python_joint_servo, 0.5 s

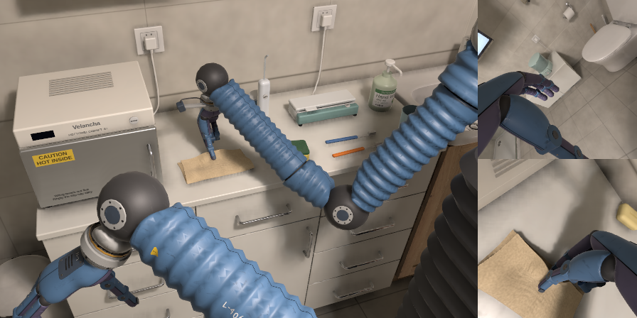R joints 30 1 46 102 -28 -116 30, 564 -609 26, -2 50 -86, 4 -86 -50, 0, tips 16 24 145, 16 41 142, 6 38 69, -9 36 58. L joints 72 13 -61 76 36 -85 51, 908 -33 246, 0 0 -100, -100 0 0, 116, tips 15 27 139, 23 -111 142, 6 -111 142, -11 -111 137. Torso joints 475. Camera 808 390 858, -24 -73 -64, -95 31 1
right.servo_j([0.524, 0.023, 0.804, 1.777, -0.485, -2.024, 0.523])
right.gripper.move(0.000)
right.move_thumb(0.016, 0.024, 0.145)
right.move_index(0.016, 0.041, 0.142)
right.move_middle(0.006, 0.038, 0.069)
right.move_ring(-0.009, 0.036, 0.058)
left.servo_j([1.254, 0.233, -1.070, 1.320, 0.633, -1.476, 0.884])
left.gripper.move(0.116)
left.move_thumb(0.015, 0.027, 0.139)
left.move_index(0.023, -0.111, 0.142)
left.move_middle(0.006, -0.111, 0.142)
left.move_ring(-0.011, -0.111, 0.137)
torso.move(0.475)

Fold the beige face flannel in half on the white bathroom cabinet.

right.gripper.move(0.013)
right.move_thumb(0.015, 0.021, 0.144)
right.move_index(0.015, 0.065, 0.142)
right.move_middle(0.006, 0.036, 0.076)
right.move_ring(-0.009, 0.031, 0.071)
